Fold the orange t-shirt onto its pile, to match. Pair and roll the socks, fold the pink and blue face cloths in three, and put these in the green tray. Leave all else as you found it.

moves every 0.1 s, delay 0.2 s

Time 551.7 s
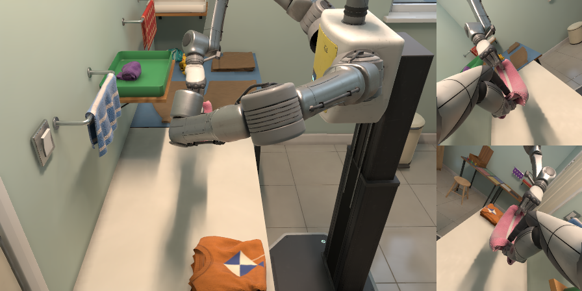C535 R487663549500599484500484401000t517540633i517561634m507548568r489546560e521558633 L487663502500599516501516401000t517459633i517438634m507452568r489453560e529588402

Rt501515495i502487495 Lt501487495
Rt501515495 Lt501487495
Rt501515495 Lt501487495
Rt501515494 L503498500t501487495
Rt501515494 L503498500t501487495
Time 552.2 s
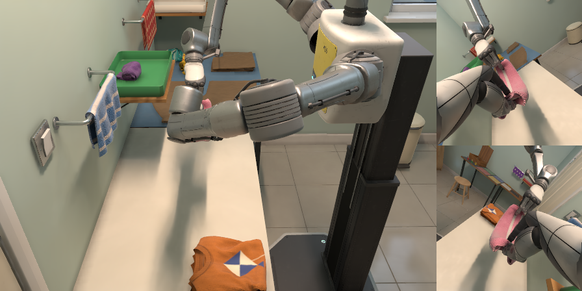C535 R487663549500599485500485401000t517540634i517562634m507548568r489546560e522556631 L487663502500599516500516401000t517459633i517438634m507452568r489453560e529586403

Rt501515494 Lt501487495
Rt501515495 Lt501487495
Rt501515495 Lt501487495
Rt501515495 L501499501t501487495
Rt501515495 Lt501487495
R502497500t501515494 L501497501t501487495
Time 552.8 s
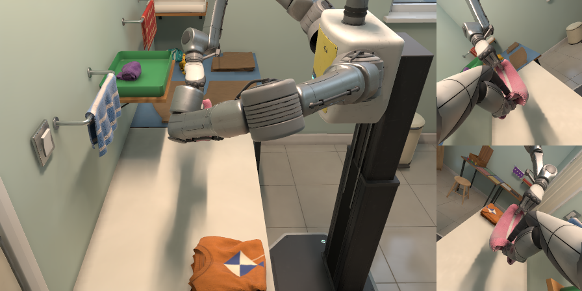C535 R487663549500599485500485401000t517540634i517562634m507548568r489546560e522556631 L487663502500599516500516401000t517459633i517438634m507452568r489453560e529586403

R502491500t501515494e498493498 L501491500t501487495e498492502
R502483501t501515494e498484498 L502483500t501487495e498483502
R502476501t501515495e498477497 L502476501t501487495e498478501
R502472501t501515495e500474496 L502472501t501487495e499477501
R501473500t501515495e500475496 L501473500t501487495e499477501
R501478500t501515495e498479496 L501478500t501487495e498480501
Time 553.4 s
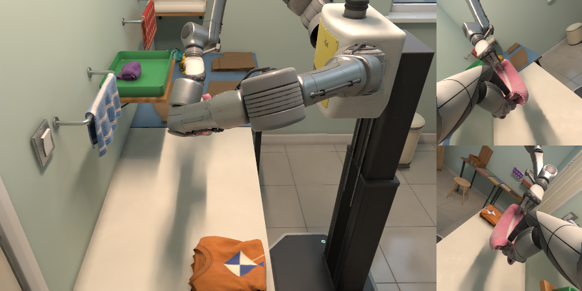C535 R487657549500599485500485401000t517540633i517562634m507548568r489546560e522549631 L487656502500599516500516401000t517459633i517438634m507452568r489453560e529580403

R501480500t501515494e497481497 L501480500t501487495e498482501
R501479500t501515494e498480497 L501479500t501487495e498481501
R501479501t501515494e498480498 L501479501t501487495e498481501
R502482501t501515495e496483498 L502482501t501487495e497483502
R502489500t501515495e495490499 L502489501t501487496e497489502
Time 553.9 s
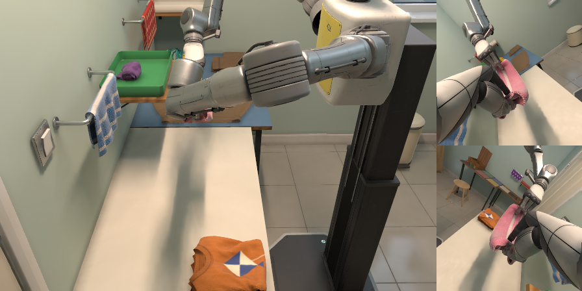C535 R487644549500599485500485401000t517540634i517562634m507548568r489546560e522537631 L487644502500599516500516401000t517459633i517438634m507452568r489453560e530568403

Rt501515495e496497498 Lt501487496
Rt501515495 Lt501487495
R500499501t501515494 Lt501487495
Rt501515494 Lt501487495
Rt501515494 Lt501487495
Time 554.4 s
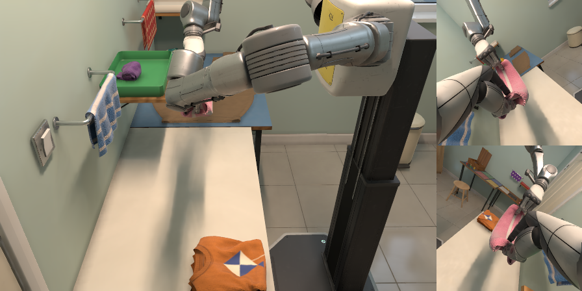C535 R487640549500599485500485401000t517540634i517562634m507548568r489546560e522533631 L488640502500599516500516401000t517459633i517438634m507452568r489453560e529563403

Rt501515495 Lt501487495
Rt501515495 Lt501487495
Rt501515495 Lt501487495 B500494500
Rt501515495 Lt501487495 B501482500
Rt501515494 Lt501487495 B501469500
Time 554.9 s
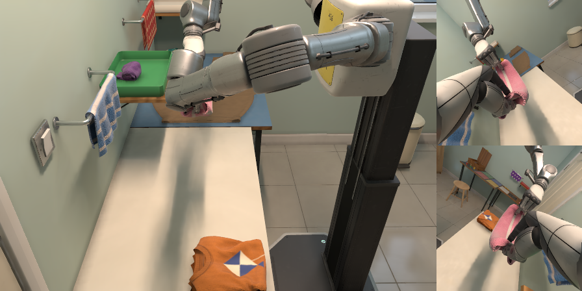C535 R487640549500599485500485401000t517540634i517562634m507548568r489546560e522532631 L488639502500599516500516401000t517459633i517438634m507452568r489453560e529562403

Rt501515494 Lt501487495 B501458500
Rt501515494 Lt501487495 B502448499
Rt501515495 L502498505t501487495 B502441499
Rt501515495 Lt501487495 B502436500
Rt501515495 Lt501487495 B502435500
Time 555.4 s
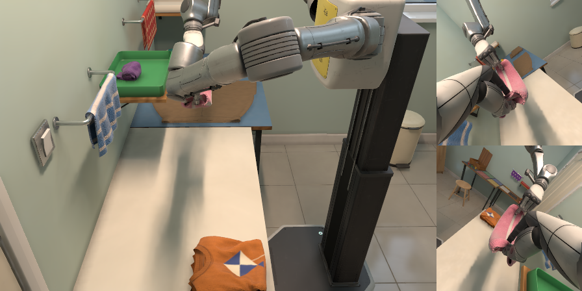C535 R486640566500599485500485401000t517540633i517562634m507548568r489546560e522532649 L487639519500599516500516401000t517459633i517438634m507452568r489453560e528562421

Rt501515495 Lt501487495 B503436500
Rt501515494 Lt501486495 B502440499
Rt501515494 Lt501486495 B502446499
Rt501515494 Lt501487495 B501454499
Rt501515495 Lt501487495 B501464500
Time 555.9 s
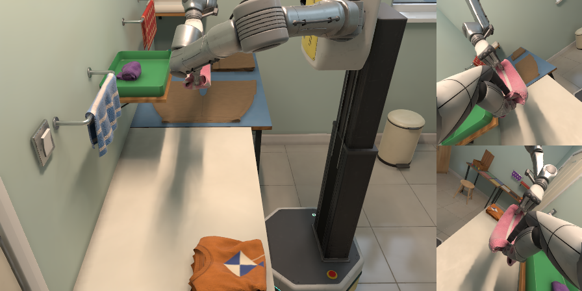C535 R485640600500599485500485401000t517540634i517562634m507548568r489546560e520532682 L486639553500599516500516401000t517459633i517438634m507452568r489453560e527562454

Rt501515495 Lt501487495 B501477500
Rt501515495 Lt501486495 B501490500
Rt501515495 Lt501486495
Rt501515494 Lt501487495
Rt501515494 Lt501487495
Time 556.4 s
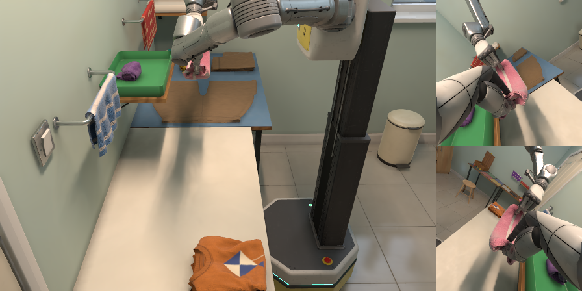C535 R485640618500599484500484401000t517540634i517562634m507548568r489546560e520532699 L485639571500599515499515401000t517459633i517438634m507452568r489453560e527562470

Rt501515494 Lt501487495
Rt501515495 Lt501487495
Rt501515495 Lt501487495
Rt501515495 Lt501487495
Rt501515495 Lt501487495
